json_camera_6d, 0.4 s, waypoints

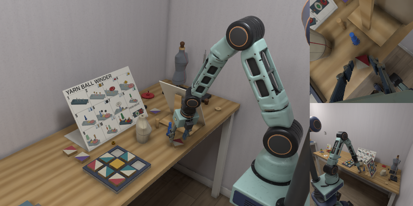R 111 162 1355, -15 66 74, 94 -13 31, 59. Base. Camera 832, 3 -88 -48
{"arm": {"position": [0.111, 0.162, 1.355], "rotation": [-0.304, -0.740, 0.600, 0.940, -0.132, 0.314], "gripper": 0.059}, "base": [0.000, 0.000, 0.000]}

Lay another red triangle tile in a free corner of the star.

{"arm": {"position": [0.110, 0.176, 1.363], "rotation": [-0.310, -0.739, 0.598, 0.938, -0.135, 0.319], "gripper": 0.038}, "base": [0.000, 0.000, 0.000]}
